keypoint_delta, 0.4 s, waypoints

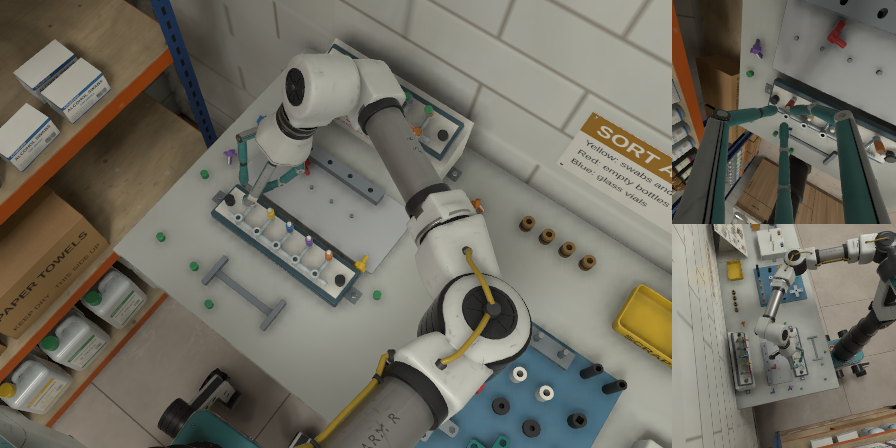R -136 912 441, -41 91 -6, 63 23 -74, 23, tips 0 -18 200, 15 9 199, -16 9 200. Base. Camera 1006, 0 92 38, 100 0 0

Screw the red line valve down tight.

R483494497512509483547514525t500500500i499500499m500500500 B500500500
